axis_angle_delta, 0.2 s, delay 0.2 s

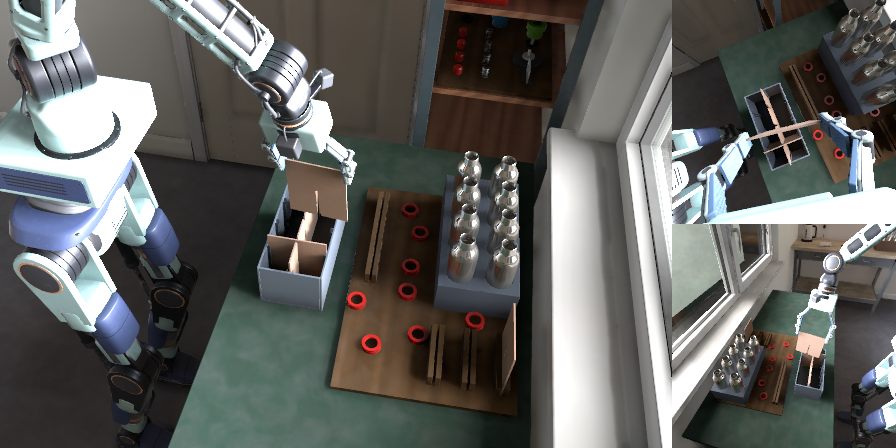R 460 22 282, 10 34 -94, 99 -12 6, 113. Base. Camera 669 -811 1101, -13 65 -75, 98 21 1

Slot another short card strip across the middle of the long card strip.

position: -3.0 1.4 -1.6; rotation: -0.04 0.04 1.00 7.4; gripper: 10.5
base: 0.0 0.0 0.0
